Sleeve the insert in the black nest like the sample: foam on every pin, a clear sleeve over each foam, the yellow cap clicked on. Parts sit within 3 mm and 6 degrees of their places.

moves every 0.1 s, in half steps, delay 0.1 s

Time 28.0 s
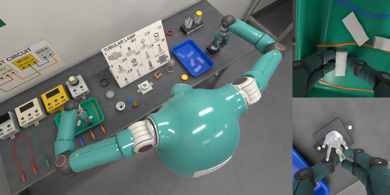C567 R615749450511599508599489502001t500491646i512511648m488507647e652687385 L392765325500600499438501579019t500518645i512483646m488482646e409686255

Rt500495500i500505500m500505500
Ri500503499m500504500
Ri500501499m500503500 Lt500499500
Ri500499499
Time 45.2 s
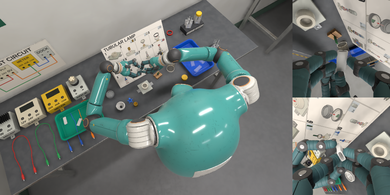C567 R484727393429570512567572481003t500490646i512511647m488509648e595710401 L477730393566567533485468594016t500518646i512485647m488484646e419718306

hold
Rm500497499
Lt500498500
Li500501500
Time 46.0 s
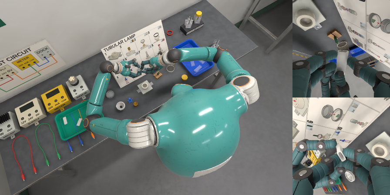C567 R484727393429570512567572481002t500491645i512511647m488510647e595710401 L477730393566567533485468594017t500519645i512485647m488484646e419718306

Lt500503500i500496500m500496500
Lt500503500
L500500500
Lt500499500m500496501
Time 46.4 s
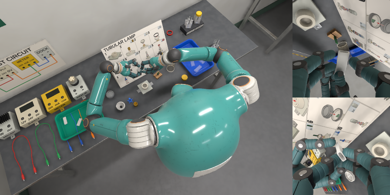C567 R484727393429570512567572481002t500491645i512511647m488509647e595710401 L477730393566567533485468594022t500522645i512482647m488483646e419718306

L498498500m500496501
L492492495m500496501
R502500500 L483484490m500496501
R510494499500502500500 L464476482504504504500i500499500
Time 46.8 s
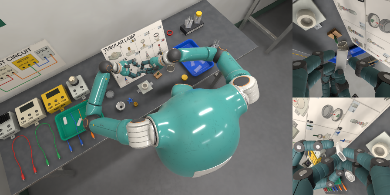C567 R484727393429569512567572481001t500491645i512511647m488507646e595710401 L476729392566567533485468594023t500521645i512481647m488480646e418717306

R524488500496504498500 L448472475505510509500t500502500i500497500m500498500
R545482509488512495500 L433478469509516515500
R567480517479520494500 L423488466512522523500
R588484525471530491500 L417494464515528528500
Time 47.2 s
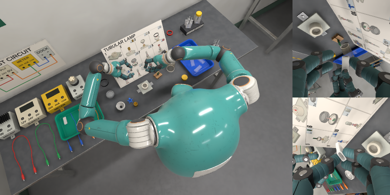C567 R492724394432572513567569472001t500491645i512511647m488507646e599709401 L463724386563571531497462593027t500522645i512479647m488478647e414712301

R599488532465536488500 L415498463515532528500
R603490534463540488500 L413500463515532530500e485474472
R603490536463542486500 L415500463513532529500
R605490537465542484500 L413500463513534529500
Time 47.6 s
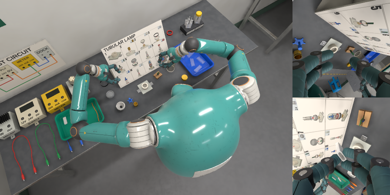C567 R511721400439579511560555442001t500491645i512511647m488507646e615707400 L446724379555579527523454586028t500523645i512479647m488478647e409705294

R603490538467544485500 L413500463511536527500
R603492538467546485500 L413500461509536527500
R600492542469546485500 L415500461509536527500
R598496548473546485500 L417504462509538527500
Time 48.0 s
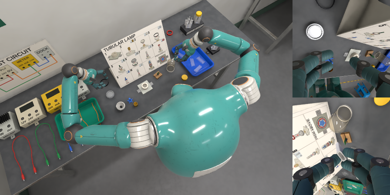C567 R538719409453588508536527411001t500491645i512511647m488507646e631701397 L424724370543588521557455569028t500523645i512479647m488478647e406698288

R593500556473548485500 L422508458508538525500
R586502565476548483500 L431516451506538525500e493464465
R583504571478550484500 L437528443504540524500e496464455
R583506573480550484500 L444538438502540524500
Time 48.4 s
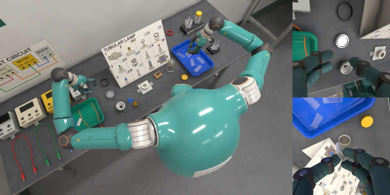C567 R559719421465593505502506400001t500491645i512511647m488507646e642694392 L407727360531594515582465546028t500523645i512479647m488478647e405691281

R583510573480550482500 L452544435502540522500
R583510575482552482500 L454544433502542522500
R583506575486552482500 L453544431500542522500
R583506573488552481500 L453544431498542522500
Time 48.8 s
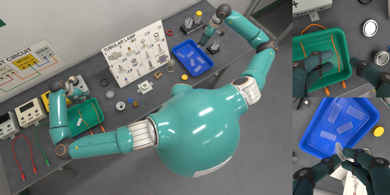C567 R578721437478597501463493407001t500491645i512511647m488507646e645688391 L396736345519598509596480517028t500523645i512479647m488478647e405687270

R583506573488552481500e493468513 L452544433496542520500
R581508572490552481500e488468515 L454544435496540518500
R577510570494550481500e480482518 L456546437494540518500
R563514557496540483500 L463546446494534516500
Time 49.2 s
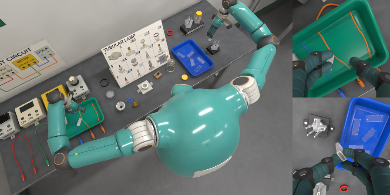C567 R597722453491600498429492430001t500491645i512511647m488507646e643682393 L385746330507600503599494487028t500523645i512479647m488478647e407684260

R546524541497530488500 L472546459497524512500
R526524525499516492500 L484538476499514508500
R511520511500506496500 L495526491500506504500
L498514498
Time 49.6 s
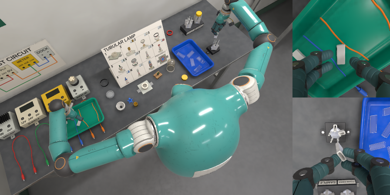C567 R606727460498600496417496445001t500491645i512511647m488507646e639682396 L379755322499600501596501471028t500523645i512479647m488478647e409684255

hold
hold
hold
R502504500500500504500 L500510500500496500500
R504508500499502508500 L500520500500494500500
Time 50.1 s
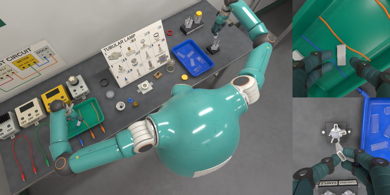C567 R606728461498600496416497445001t500491645i512511647m488507646e639682396 L379756322499600500596501471028t500523645i512479647m488478647e409685255

R504510498497504510500 L500530500500492500500
R504512498497504512500 L502534500500492500500e504532504
R504516500 L502528502e504528504
R502520500500500504500 L500520500e502512502
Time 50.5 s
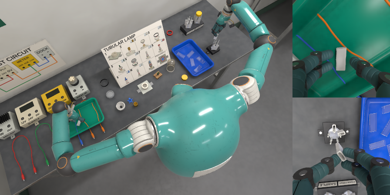C567 R607730460491599495416490447001t500491645i512511647m488507646e641684395 L379762322499600500597501476028t500523645i512479647m488478647e410690255

R500524500 L500510500500500500500
R500526500 L500506500
R500520500
R500516500
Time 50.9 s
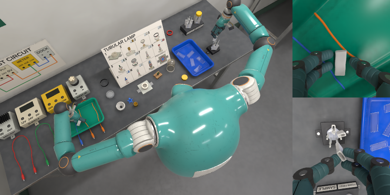C567 R607735460489599495416488447001t500491645i512511647m488507646e641686395 L379765322499600500597501476028t500523645i512479647m488478647e410692256

R500510500
R500506500
hold
Lt500501500
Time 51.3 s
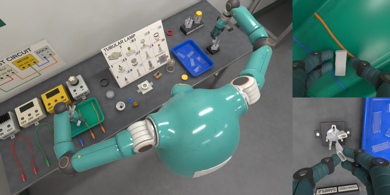C567 R607737460490599495416488447001t500491645i512511647m488507646e641687394 L379765322499600500597501476028t500523645i512479647m488478647e410692256

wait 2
R500508500 Lt500496501i500505500m500505500
R500516500 Lt500496500
R500528500500498500500 Lt500495500m500505500
R498536500500492500500 Lt500498499i500502499m500501499
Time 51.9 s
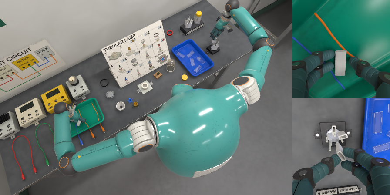C567 R607739460490599495416488447001t500491645i512511647m488507646e641688394 L380765322499600500597501476023t500521646i512482647m488481647e410692256

R496538500500488500500 Lt500498500i500502500m500501500
R498534500500488500500
R500524500 Li500501500
R500514500500498500500 Lm500501500
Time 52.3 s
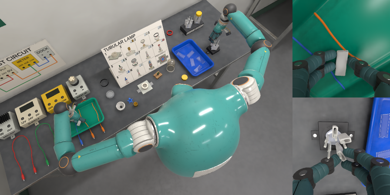C567 R607747460490599494420488441001t500491645i512511647m488507646e640691394 L379765322499600500597501476019t500519645i512484647m488483646e410692256

Rt500501500i500499500 L500502500500500500500
Rt500499500i500501500m500501500 Li500501500
Rt500498500i500502500m500503500
Rt500496500i500504500m500504500 Lt500499500
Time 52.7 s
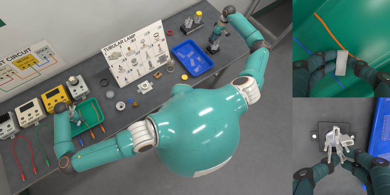C567 R607749460490599494421488440001t500491645i512511647m488507646e640692394 L380765322500600500597500476018t500519645i512484647m488483647e410692256

Rm500504500 Lm500501500
Rt500497500i500502500m500504500
Rt500498500i500499500
Ri500499500 L498500500t500498500
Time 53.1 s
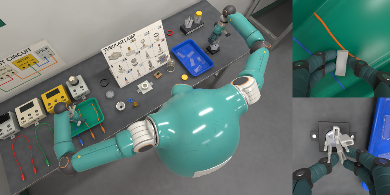C567 R607749460490599494421488440009t500487646i512514647m488511646e640692394 L380765322500600500597500476018t500519646i512484647m488483647e410692256

L498496500
R500498500 L500488500i500502499
R500488500m500501500 L502470502m500502499
R500476500 L502454504500498498500
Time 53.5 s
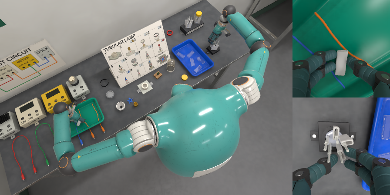C567 R607749460490599494421488440010t500486645i512514647m488513646e640692394 L379764322500600500597500476017t500518646i512484647m488483647e410691255

R500458500 L509444515500492496500i500501500m500501500
R498444498500498500500 L521440528501484492500
R485440490502490502500 L535442548503472486500
R468446479503482506500t500496500i500503500m500504500 L544448563506464482500
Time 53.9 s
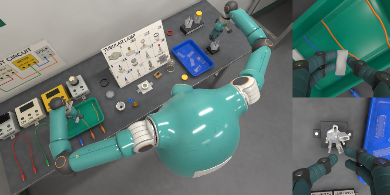C567 R607742460490599494421488440011t500486645i512514647m488513646e641688394 L381754325501600500598499481017t500518646i512485647m488484646e408685257

R445458464507470511500 L551454571506460481500
R425472450511458515500i500503500 L553456574504458480500
R415478443512450517500 L555454576502456478500e490520555
R411480443514448520500 L555454576502456478500e492522558
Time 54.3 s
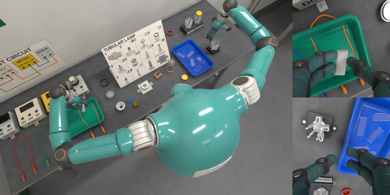C567 R595730453484599497437487423017t500482646i512516647m488517646e644686392 L393741341515599506598484512017t500518646i512485647m488484647e406686266

R407482440516448520500 L553456576500458478500e494520558
R406482440516450518500 L555458574498458476500
R407480440518450518500e488522503 L559464568496458476500
R409480443520450518500e483524504 L568472563496458476500
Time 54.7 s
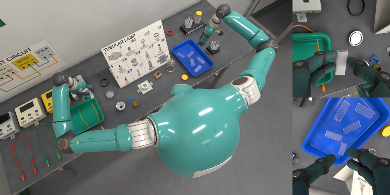C567 R574726440471596500473492404018t500482646i512517647m488517646e645688392 L406731357528595513585469542017t500518646i512485647m488484647e405691278

R409482443522450516500 L579484554497460474500
R407486440524450517500 L588494547495460473500
R407486440526452517500 L590498541493462473500
R407490440527454515500 L593500539491462471500
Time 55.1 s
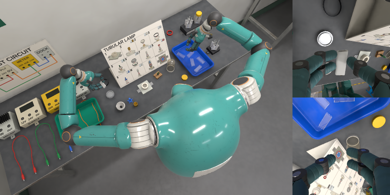C567 R556722429461592503507507400018t500482646i512517647m488517646e640693393 L421727369539590519564458564017t500518646i512485647m488484647e406695287

R407492440529454515500 L594500542489462471500
R407494440531454515500 L594500542487464471500
R407496440533456513500 L592502541487464471500e517540534
R407498440535456514500 L592502541485464468500
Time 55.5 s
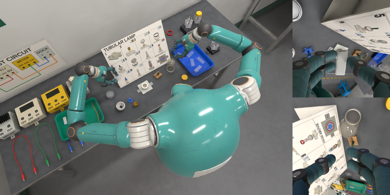C567 R532720415448585507543533416018t500482646i512517647m488517646e631698397 L444727379553581525530455584017t500518646i512485647m488484647e408702293

R406496440535458514500 L595502540485466468500
R407494440537460514500 L591500539485470470500
R409498443537460512500 L581508536486476475500
R411500445535462512500 L567514529490480481500
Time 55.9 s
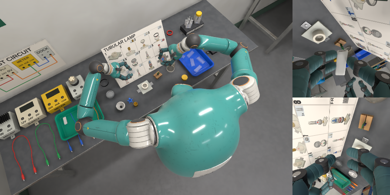C567 R510719402438577511562558446018t500482646i512517647m488517646e616703402 L465727388563571531498462593017t500518646i512485647m488484647e413710301

R416508455529470509500 L546516521495488489500
R427518471523478506500 L525514513498496496500
R441526486514488505500 L512508505
R458530498506496503500
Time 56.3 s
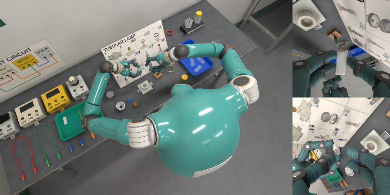C567 R492721392430571512567570477018t500482646i512517647m488517646e600706403 L477730392566567533485468594017t500518646i512485647m488484647e417715306

R474524501
R486514503
R494508501
hold
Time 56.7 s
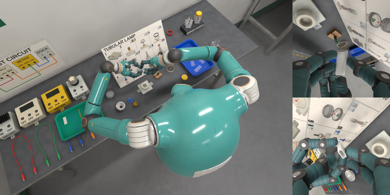C567 R485726392430570513567571480018t500482646i512517647m488517646e595709402 L477730393566567533485468594017t500518646i512485647m488484647e417715306

hold
hold
R500502502504504502500t500502499i500498499
R498502502506506505500m500499500
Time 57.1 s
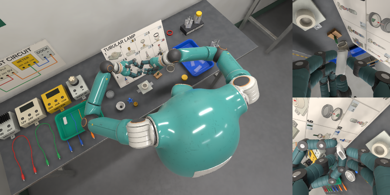C567 R484726393429569514567572480018t500482646i512517647m488517646e595709401 L477730393566567533485468594017t500518646i512485647m488484647e417715306

R498502500504504504500t500505500i500495500m500496500
hold
Ri500496500m500496500
Rt500504500i500495500m500496500
